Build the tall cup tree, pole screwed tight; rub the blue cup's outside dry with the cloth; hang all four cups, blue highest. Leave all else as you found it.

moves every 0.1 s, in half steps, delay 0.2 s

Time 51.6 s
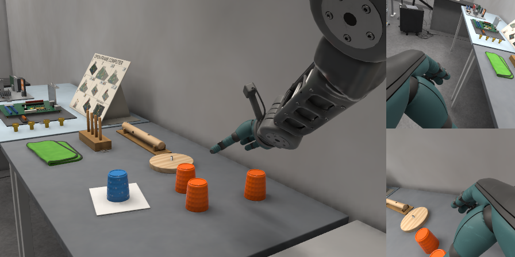C516 R521566463433556549559500581096t515488623i521606624m504606625r487607622e541493343 L375553417550569553575495434096t515512623i521394624m504394625r487393622e368519284

hold
B501500498
B504500493
B509500486
B514500479
B518500471
B523501464
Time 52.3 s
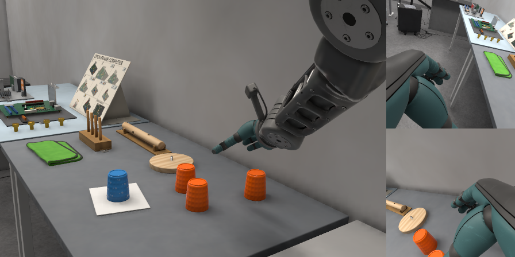C516 R523566462434556551561500579096t515488623i521606624m504606625r487607622e540493342 L376553420552569551574495432096t515512623i521394624m504394625r487393622e365519289

B528502457
B533503451
B538504445
B543506439
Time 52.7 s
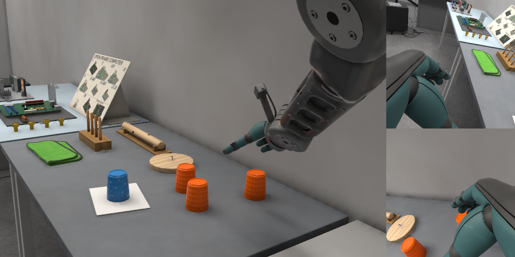C516 R531566460440556557569500572096t515488623i521606624m504606625r487607622e534493339 L380553434557569545566495425096t515512623i521394624m504394625r487393622e354519307

B548510434
B553513429
B557516425
B560521421
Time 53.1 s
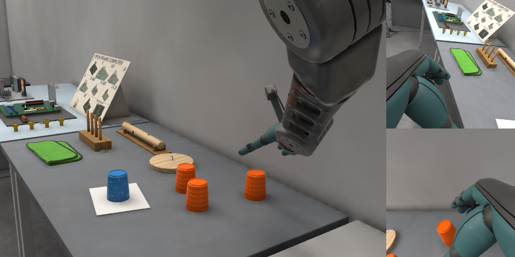C516 R540566457451556567581500559096t515488623i521606624m504606625r487607622e521493336 L387553457564569535552495415096t515512623i521394624m504394625r487393622e338519338

B562526418
B563530415
B564535413
B564541411
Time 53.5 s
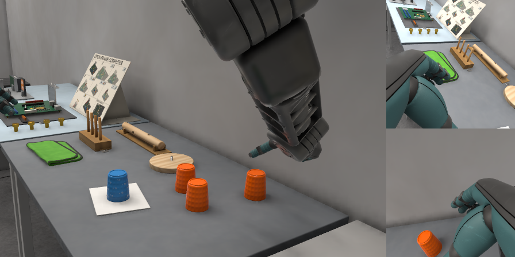C516 R546566449467556576592500539096t515488623i521606624m504606625r487607622e499493336 L397553485570569519531495405096t515512623i521394624m504394625r487393622e321519380

B562546410
B560550410
B556553410
B552556411
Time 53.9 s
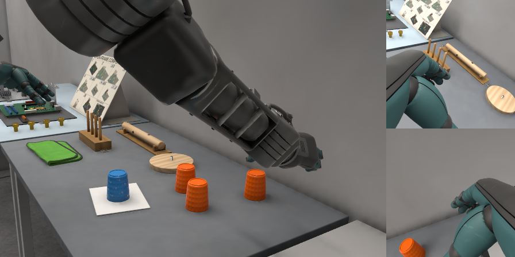C516 R542566438488556582599500515096t515488623i521606624m504606625r487607622e467493340 L407553510573569501506495400096t515512623i521394624m504394625r487393622e307519427

B547558413
B541558415
B536558417
B531556420
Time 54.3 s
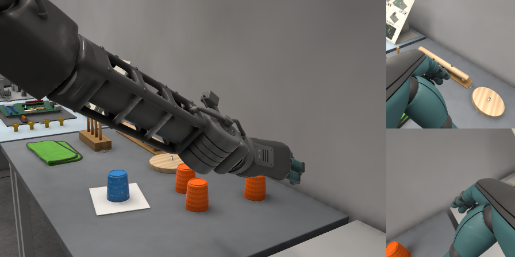C516 R529566425508556582599500490096t515488623i521606624m504606625r487607622e432493348 L416553528571569483481495402096t515512623i521394624m504394625r487393622e297519472

B525554425
B520551429
B516547434
B513543439
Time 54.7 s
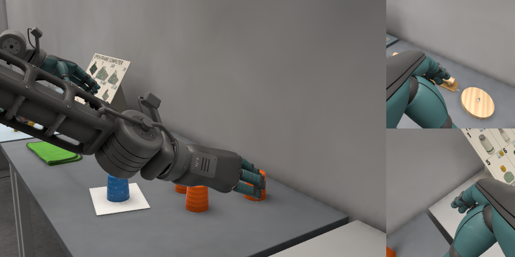C516 R510566412527556579595500468096t515488623i521606624m504606625r487607622e398493358 L423553538565569468460495409096t515512623i521394624m504394625r487393622e294519508

B509538445
B506534451
B504529457
B503524464
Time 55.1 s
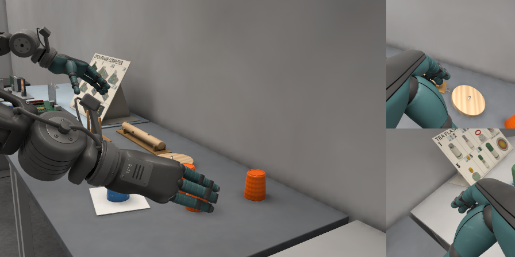C516 R492566402540556573588500452096t515488623i521606624m504606625r487607622e373493367 L427553541559569457445495417096t515512623i521394624m504394625r487393622e295519532

B502519471
B501514478
B500509485
B500504492
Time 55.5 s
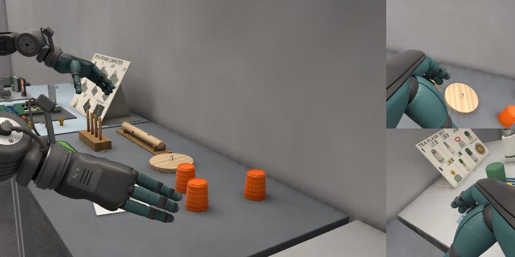C516 R480566396547556569583500444096t515488623i521606624m504606625r487607622e360493372 L429553541554569452437495422096t515512623i521394624m504394625r487393622e296519543

hold
hold
hold
hold
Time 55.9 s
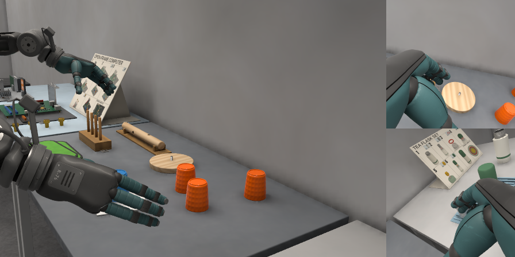C516 R478566395548556568582500442096t515488623i521606624m504606625r487607622e358493373 L430553540553569450435495424096t515512623i521394624m504394625r487393622e297519545

hold
L507496520506502502500t500492501i500507501m500508500r500508500
L515494543514504506500t500489501i500512501m500512500r500512500
L526488569524506511500t500487501i500514501m500512500r500512500
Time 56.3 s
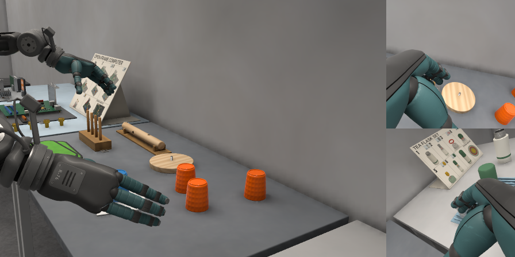C516 R478566395548556568582500442096t515488623i521606624m504606625r487607622e358493373 L429553540553569451435495424096t515512623i521395624m504394625r487393622e297519546

L531488583528506513500t500488500i500511500m500512500r500512500
L535486591530508513500t500488500i500511500m500512500r500512500
L533486591531508515500t500499500i500499500m500501500r500506500
L533486591531508515500t500487500i500506500m500503500r500506500
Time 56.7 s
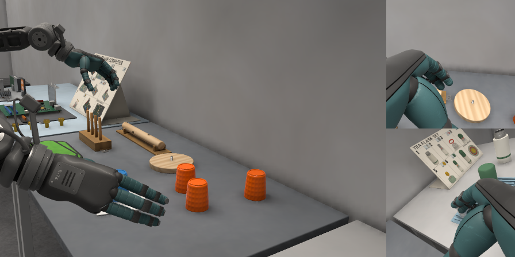C516 R477566395548556568582500442096t515488623i521606624m504606625r487607622e358493373 L434551555546580461432502426070t515496624i521412626m504410625r488410622e306517557

L533486589531506515500t500496500i500504500m500505500
L533488591531506515500i500503500m500505500
L533486589530508513500t500496500i500503500e550472552
L533488589530508513500t501481497i500510499m500504499e548470550
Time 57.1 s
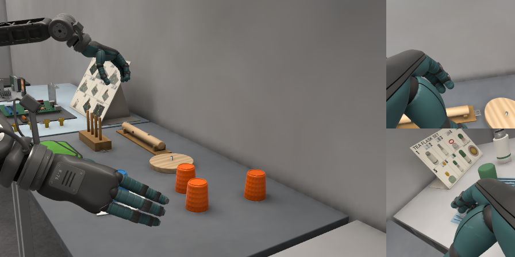C516 R477566395548556568582500442096t515488623i521606624m504606625r487607622e358493373 L441549574535591477428511432055t515487625i521418626m504416625r488417622e316513569

L533488589532508513500t500495500i500503500m500502500
L533488589531508515500t500507500i500498500m500501500
L533488587530508515500m500499500
L527490575526506511500m500499500
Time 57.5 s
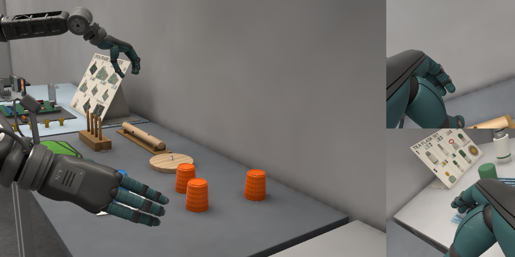C516 R477566395548556568582500442096t515488623i521606624m504606625r487607622e358493373 L447547593525597496423517439041t515477624i521423625m504420625r488418622e326507578

L520494555520504507500
L511498528512502504500
hold
hold
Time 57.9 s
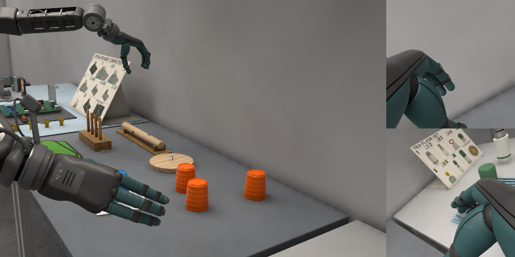C516 R477566395548556568582500442096t515488623i521606624m504606625r487607622e358493373 L452545608517598511419521445054t515488624i521419626m504419625r488418622e333503581

hold
hold
hold
R502500502
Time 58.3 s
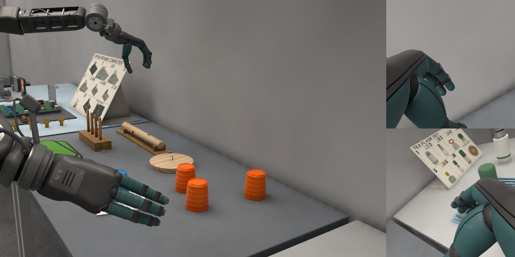C516 R477566395548556568582500442096t515488623i521606624m504606625r487607622e358493373 L452545608517598512419521446054t515488624i521419626m504419625r488418622e333503581

R506500510500498500500
R513500526500496498500
R524498547500492496500
R534496569502490494500
R543492590500486492500
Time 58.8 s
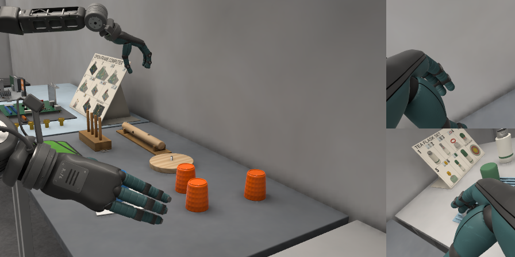C516 R479566398547556568583499444096t515488623i521606624m504606625r487607622e360494373 L452545608517598512419521446054t515488624i521419626m504419625r488418622e333503581

R548488608500484492500
R554482624498480492500
R555476636498476490500
R553466648496474488500
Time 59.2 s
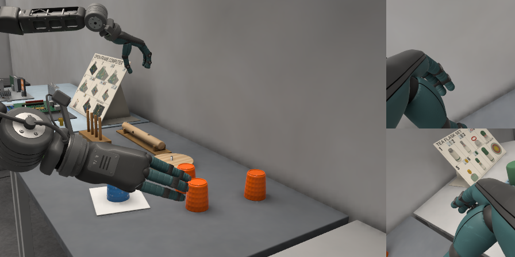C516 R488564418543553573588495452096t515488623i521606624m504606625r487607622e369500376 L452545608517598512419521446054t515488624i521419626m504419625r488418622e333503581

R549458658494470486500
R542450666490466486500e589522519
R534444665489464484500
R524436679485458481500
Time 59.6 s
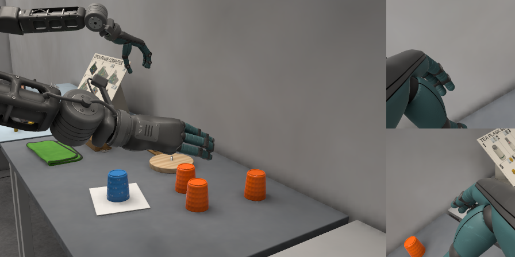C516 R497557448533552579594486471096t515488623i521606624m504606625r487607622e385505379 L452545608517598512419521446054t515488624i521419626m504419625r488418622e333503581

R520426681481454477500e611504528
R505436648477456479500e601492525
R491438636475456477500e599484525
R486440624473456473500e597476521
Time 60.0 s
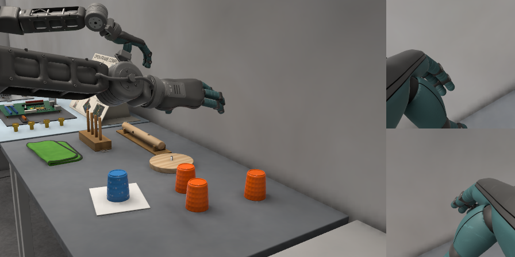C516 R501545482517558580596472500096t515488623i521606624m504606625r487607622e406507385 L452545608517598512419521446054t515488624i521419626m504419625r488418622e333503581

R480446605473456473500e593470519
R475452587471454473500e589462517
R472456571469456471500e584456513
R472464557469458471500e576452511
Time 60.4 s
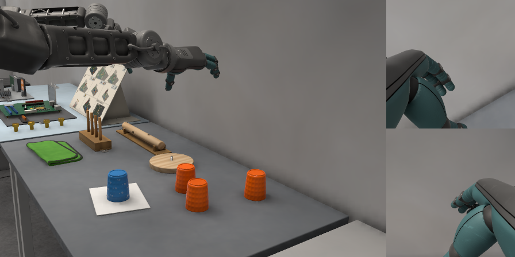C516 R497534506505570571584459535096t515488623i521606624m504606625r487607622e424501389 L452545608517598512419521446054t515488624i521419626m504419625r488418622e333503581

R473472541471460473500e566450508
R477476527473462475500e558450506
R481482515473466475500
R484486505475468477500
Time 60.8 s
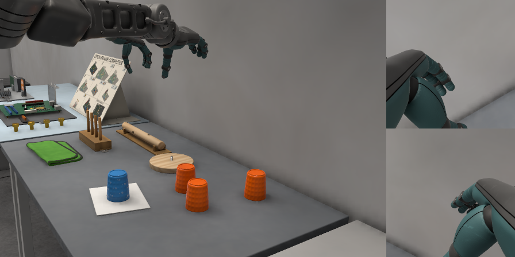C516 R491527516502583555560455566096t515488623i521606624m504606625r487607622e438492392 L452545608517598512419521446054t515488624i521419626m504419625r488418622e333503581

R486488500479472479500
R490490496483476483500
R492494494484480487500
R494494492486482490500e520470499
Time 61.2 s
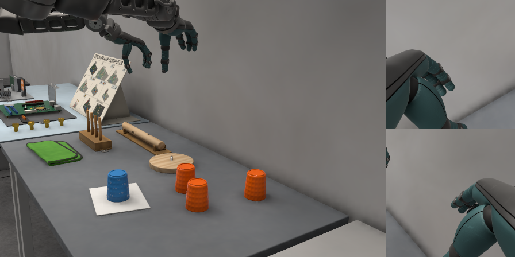C516 R488525516506591541537460584096t515488623i521606624m504606625r487607622e445484392 L452545608517598512419521446054t515488624i521419626m504419625r488418622e333503581

R496496494490486492500e516474499
R498496496494492494500
R498500498496496498500
hold
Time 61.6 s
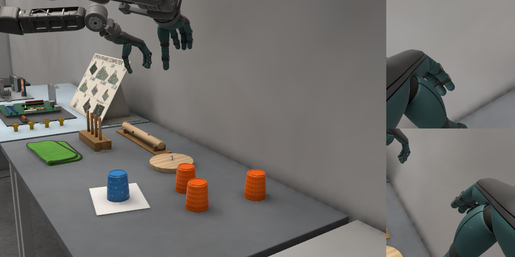C516 R487524514508594534524465591096t515488623i521606624m504606625r487607622e448479391 L452545608517598512419521446054t515488624i521419626m504419625r488418622e333503581

hold
hold
R500504500 L500504500
R500512500e500512498 L500514500e500510504
R500526500e502526498 L500526500e500526504
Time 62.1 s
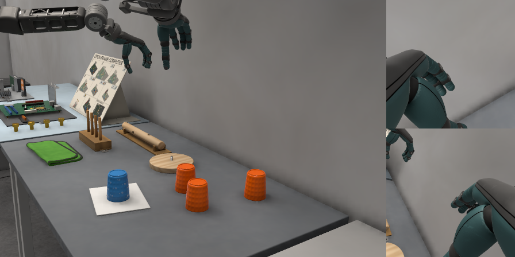C516 R487524514508594533523466591096t515488623i521606624m504606625r487607622e449479392 L452545608517598512419521446054t515488624i521419626m504419625r488418622e333503581

R500540500e502540498 L498540500e500542502
R500548500e500546500 L500548500e500546498
R500554500e498548500 L500556500e500546496
R500550500e498546500 L500550500e500544498
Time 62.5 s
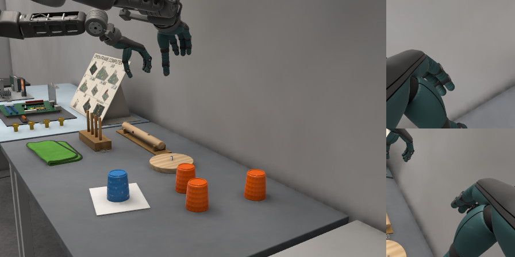C516 R487530514508594533523466591096t515488623i521606624m504606625r487607622e449486392 L452552608517598512419521446054t515488624i521419626m504419625r488418622e333510581

R500546500e500544500 L500546500e500544500
R500544500e500544500 L500542500e500544500
R500544500e500544500 L500544500e500544500
R500544500e500544500 L500544500e500544500
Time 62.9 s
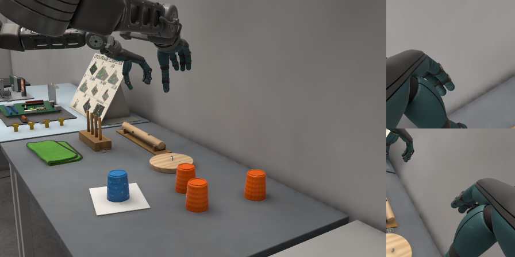C516 R487540514508594533523466591096t515488623i521606624m504606625r487607622e449495392 L452562608517598512419521446054t515488624i521419626m504419625r488418622e333519581

R500544500e500544500 L500546500e500544500
R500544500e500544500 L500544502e500544500
R500544500e500544500 L500542500e500544500
R500544500e500544500 L500544500e500544500
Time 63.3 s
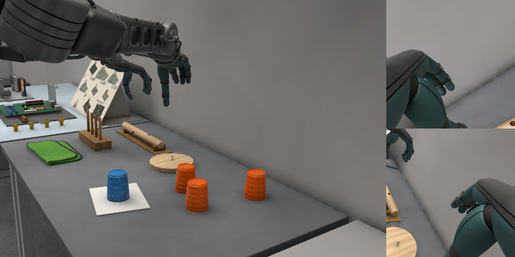C516 R487550514508594533523466591096t515488623i521606624m504606625r487607622e448504392 L452571608517598512419521446054t515488624i521419626m504419625r488418622e333528581

R500544500e500544500 L500542500e500544500
R500542500e500544500 L500544500e500544500
R500542500e500544500 L500542500e500544500
R500538500e500542498 L500538500e500542502
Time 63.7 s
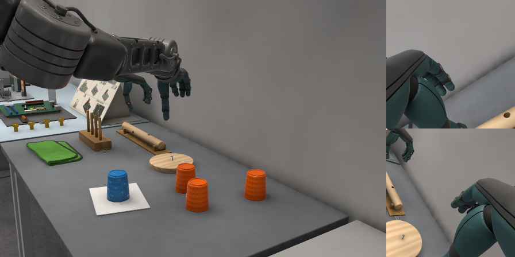C516 R487559514508594533523466591096t515488623i521606624m504606625r487607622e448513392 L452580608517598512419521446054t515488624i521419626m504419625r488418622e333537581

R500530500e502538498 L500528500e500540504
R500516500e502524498 L500516500e500526504
hold
hold
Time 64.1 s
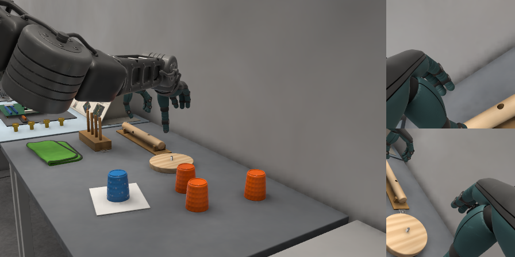C516 R487566514508594533523466591096t515488623i521606624m504606625r487607622e449521391 L452587608517598512419521446054t515488624i521419626m504419625r488418622e333545582

hold
R500502500
hold
L502508500
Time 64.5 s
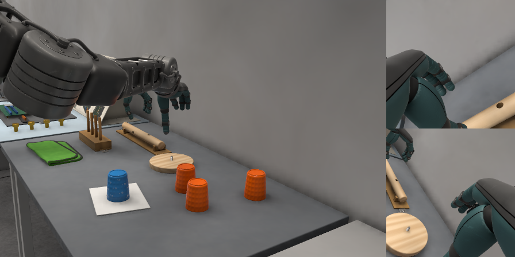C516 R487566514508594533523466591096t515488623i521606624m504606625r487607622e449521391 L452587608517598512419521446054t515488624i521419626m504419625r488418622e333545582

L504520500
L506536502
L506552502
L506558502
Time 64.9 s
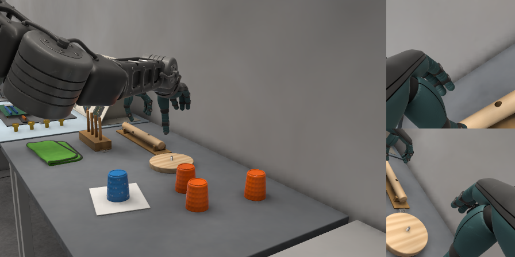C516 R487566514508594533523466591096t515488623i521606624m504606625r487607622e449521391 L453591609517598512419521446054t515488624i521419626m504419625r488418622e334546581

L506558500498502500500
L506552502
L504542502
L502532500
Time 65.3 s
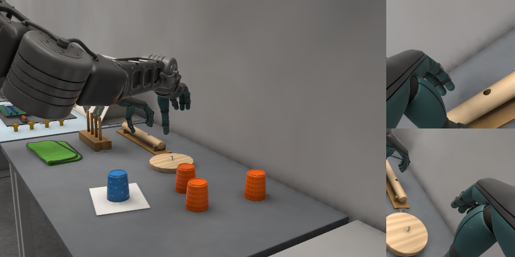C516 R487566514508594533523466591096t515488623i521606624m504606625r487607622e449521391 L454602609517598511418520446054t515488624i521419626m504419625r488418622e336547578

L500524500
L500516500
hold
hold
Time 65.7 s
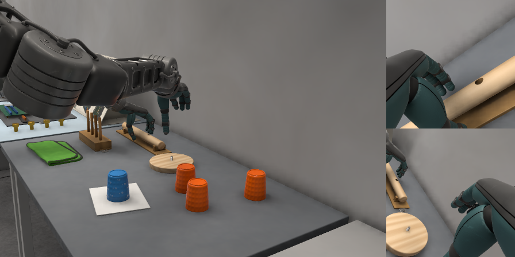C516 R487566514508594533523466591096t515488623i521606624m504606625r487607622e449521391 L454607609517598511418520446054t515488624i521419626m504419625r488418622e338548576

hold
Lt500494500i500505500m500505500r500505500
hold
Li500505500m500505500r500505500
Lt500496500i500505500m500505500r500505500
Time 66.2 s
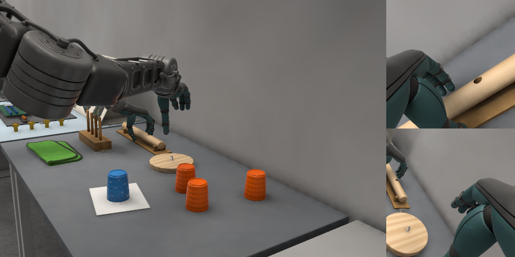C516 R487566514508594533523466591096t515488623i521606624m504606625r487607622e449521391 L454608609517598511418520446045t515483624i521423626m504423625r488422622e338548576

Lt500496500i500506500m500505500r500505500
Li500506500m500505500r500505500
Lt500496500i500506500m500505500r500505500
Lt500496500i500506500m500505500r500505500
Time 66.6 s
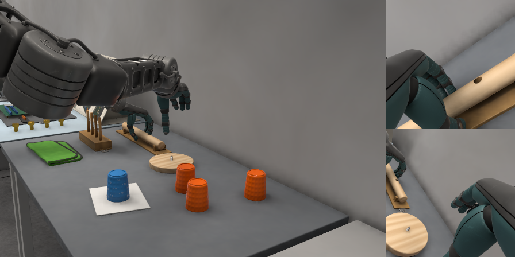C516 R487566514508594533523466591096t515488623i521606624m504606625r487607622e449521391 L454608609517598511418520446036t515480624i521429626m504428625r488427622e338548576

Lt500496500i500506500m500505500r500505500
Lt500496500i500506500m500505500r500505500
Lt499500500i500501500m500505500r500505500
Lm500505500r500505500
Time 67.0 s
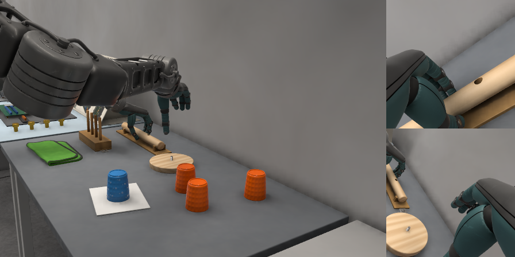C516 R487566514508594533523466591096t515488623i521606624m504606625r487607622e449521391 L454608609517598511418520446027t515476625i521435626m504434625r488434622e338548576

Lt500491498i500507498m500501499r500506500
Lt501481495i500512496m500502498r500503499
Lt502474492i499515495m500504497r500504498
Lt502475493i499513496m500505498r500505498
L500492500t502476493r501504499
